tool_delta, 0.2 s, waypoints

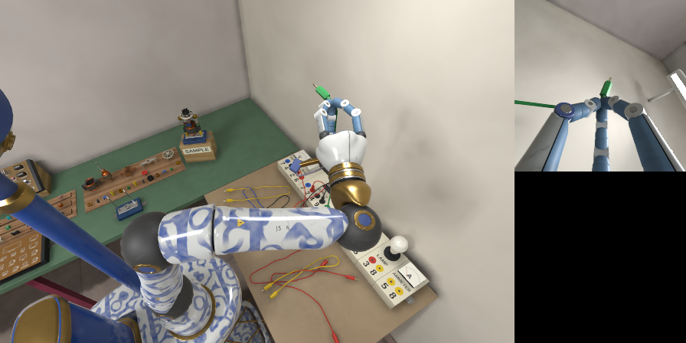R 121 336 441, 1 -19 98, 13 -97 -19, 0, tips 0 -6 146, 6 4 146, -6 7 146. Base. Camera 1052, -8 76 64, 99 10 0

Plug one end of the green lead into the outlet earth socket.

R527488497505517511500t500507497i489494494m510491493 B500500500
